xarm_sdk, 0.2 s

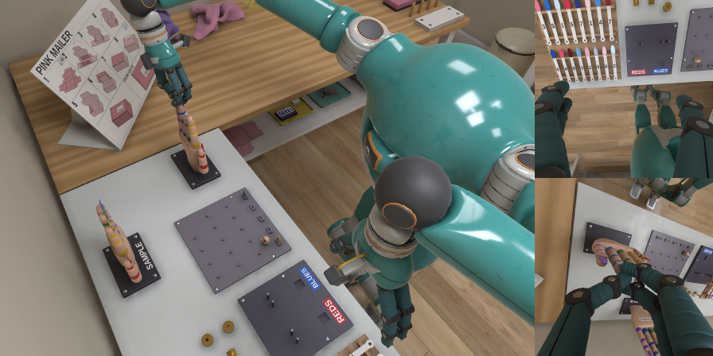R 507 -342 228, -10 26 -96, -42 86 28, 0, tips 0 1 142, 12 4 145, -12 -4 142. L 410 255 302, 0 0 -100, 0 -100 0, 126, tips 0 75 145, 12 -74 147, -12 -74 147. Base. Camera 641 397 851, -28 -55 -79, -90 44 1
right.set_servo_cartesian([506.5, -342.1, 227.9, 164.0, 1.3, -154.2])
right.set_gripper_position(0)
right.move_thumb(0.0, 0.9, 141.6)
right.move_index(11.5, 4.0, 145.2)
right.move_middle(-11.5, -3.8, 142.1)
left.set_servo_cartesian([409.7, 254.9, 302.4, -180.0, -0.1, 0.1])
left.set_gripper_position(850)
left.move_thumb(0.0, 75.1, 145.4)
left.move_index(11.5, -74.0, 146.6)
left.move_middle(-11.5, -74.0, 146.6)
base.move(0.0, 0.0, 0.0)

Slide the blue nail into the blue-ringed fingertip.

right.set_servo_cartesian([509.6, -342.4, 217.0, 164.2, 1.5, -154.1])
right.move_thumb(0.0, 27.7, 119.9)
right.move_index(11.5, -23.6, 128.5)
right.move_middle(-11.5, -21.5, 130.3)
left.set_servo_cartesian([411.3, 254.5, 301.8, -180.0, 0.0, 0.0])
base.move(0.2, -0.1, 0.0)
